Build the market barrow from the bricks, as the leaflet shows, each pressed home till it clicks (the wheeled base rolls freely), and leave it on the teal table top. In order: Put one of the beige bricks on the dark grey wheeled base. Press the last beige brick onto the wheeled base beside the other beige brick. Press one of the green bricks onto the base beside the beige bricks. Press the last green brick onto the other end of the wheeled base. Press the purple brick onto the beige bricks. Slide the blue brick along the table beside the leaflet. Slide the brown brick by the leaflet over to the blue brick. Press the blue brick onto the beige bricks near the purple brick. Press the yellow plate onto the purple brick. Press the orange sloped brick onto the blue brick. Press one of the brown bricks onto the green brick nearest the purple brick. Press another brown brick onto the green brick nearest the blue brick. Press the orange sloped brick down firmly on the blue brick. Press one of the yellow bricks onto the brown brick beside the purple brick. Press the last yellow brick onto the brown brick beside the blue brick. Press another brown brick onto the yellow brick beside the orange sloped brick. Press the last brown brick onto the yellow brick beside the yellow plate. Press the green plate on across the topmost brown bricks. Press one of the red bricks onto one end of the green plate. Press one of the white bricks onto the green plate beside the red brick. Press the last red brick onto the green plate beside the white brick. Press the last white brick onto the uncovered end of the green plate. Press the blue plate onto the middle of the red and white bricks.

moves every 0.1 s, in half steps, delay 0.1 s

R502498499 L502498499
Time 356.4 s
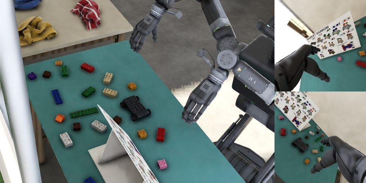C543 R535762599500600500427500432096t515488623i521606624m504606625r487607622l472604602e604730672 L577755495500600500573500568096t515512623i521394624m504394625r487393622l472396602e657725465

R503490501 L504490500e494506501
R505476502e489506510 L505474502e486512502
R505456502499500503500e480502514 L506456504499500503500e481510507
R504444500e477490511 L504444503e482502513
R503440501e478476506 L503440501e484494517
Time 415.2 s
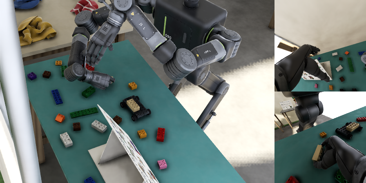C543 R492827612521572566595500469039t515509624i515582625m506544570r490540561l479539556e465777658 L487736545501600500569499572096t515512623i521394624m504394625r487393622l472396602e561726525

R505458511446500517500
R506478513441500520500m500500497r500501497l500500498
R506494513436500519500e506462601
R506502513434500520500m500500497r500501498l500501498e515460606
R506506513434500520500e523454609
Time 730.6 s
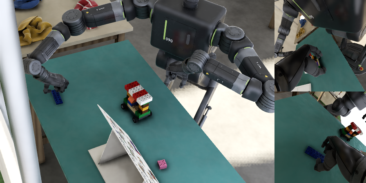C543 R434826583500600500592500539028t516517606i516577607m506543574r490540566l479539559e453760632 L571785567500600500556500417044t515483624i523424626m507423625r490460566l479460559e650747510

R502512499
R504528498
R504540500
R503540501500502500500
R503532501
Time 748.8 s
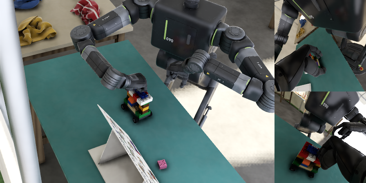C543 R528797563521595522581471551000t521544580i518547624m506544574r490540566l478539560e465762604 L571785567500600500556500417044t515483624i523424626m507423625r490460566l479460559e650746510

R497518504
R499500503
R504474505i499502501
R512448507i499503501
R513444509i499500500e496470495
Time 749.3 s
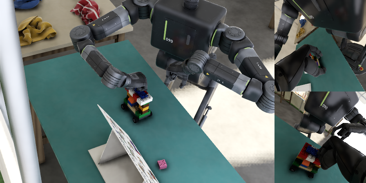C543 R528796563520595522581471550000t521544580i517548625m506544574r490540566l478539560e464762604 L571785566500600500556500417044t515483624i523424626m507423625r490460566l479460559e650747510

R509466509i500498500
hold
hold
hold
R501498502
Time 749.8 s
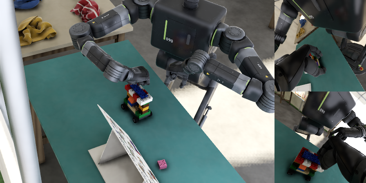C543 R530789565520596522582472551000t521544580i517547624m506544574r490540566l478539560e464758603 L571785566500600500556500417044t515483624i523424626m507423625r490460566l479460559e650746510

R501494502
R498474501497500504500
R494448501494500505500
R484424499487500511500
R475410499481500516500
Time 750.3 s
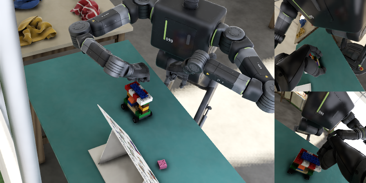C543 R529782564517597519582475551000t521544580i517547624m506544574r490540566l478539560e463756603 L571785566500600500556500417044t515483624i523424626m507423625r490460566l479460559e650746510

R471406496478500519500e490426503
R472414498478500519500e493428503
R476430496484500517500e498442501
R481446498486500513500e499458503
R488470499493500508500
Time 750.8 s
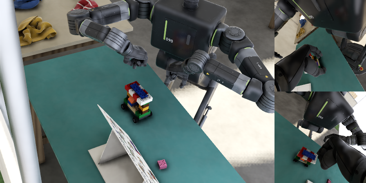C543 R522762562502600503584497554000t521544580i517547624m506544574r490540566l478539560e461740604 L571785566500600500556500417044t515483624i523424626m507423625r490460566l479460559e650747510

R495488503
hold
hold
hold
hold
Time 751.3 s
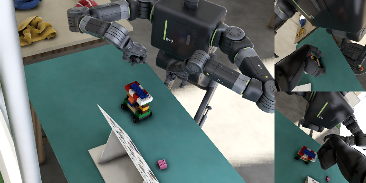C543 R521760562500600501584500554000t521544580i517547624m506544574r490540566l478539560e461737604 L571785566500600500556500417044t515483624i523424626m507423625r490460566l479460559e650747510

hold
hold
hold
R501498502
